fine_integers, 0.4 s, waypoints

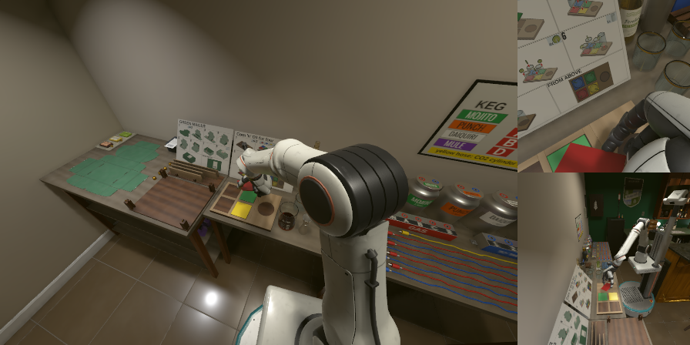R 577 361 158, 11 55 -83, 48 -76 -44, 55, tips 21 14 177, 22 117 178, 9 64 89, -14 61 80, -31 59 72. Base. Camera 21 178 816, 70 17 -69, 24 -97 0
57672,36132,15791,-25094,-6056,-3339,5520,2104,1397,17675,2189,11693,17808,907,6401,8886,-1422,6121,7952,-3101,5931,7204,0,0,0

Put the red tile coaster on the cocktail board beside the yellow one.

55115,44201,14634,-24107,-13383,-3474,4019,2233,3872,17462,2333,9334,17601,909,6403,8877,-1442,6158,7910,-3038,5928,7207,2,-6,3
